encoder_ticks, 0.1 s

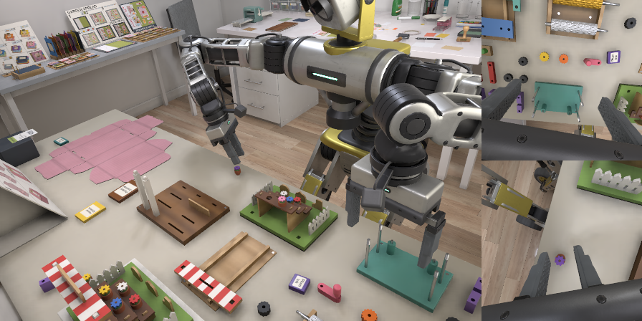R joints 94 69 -101 134 -77 74 -64, 272 -184 73, -19 28 -94, 81 58 1, 34. L joints 110 73 -92 110 -79 104 -142, 380 344 197, 0 0 -100, 0 -100 0, 110. Torso joints 296. Base. Camera 770 544 617, -48 -69 -54, -77 63 -12
3113,2833,897,3576,1172,2889,1322,34,3296,2882,1001,3303,1153,3227,435,110,296,0,0,2048

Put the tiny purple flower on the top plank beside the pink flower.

3083,2865,880,3574,1140,2871,1303,34,3295,2882,1000,3303,1153,3228,436,110,296,0,0,2048
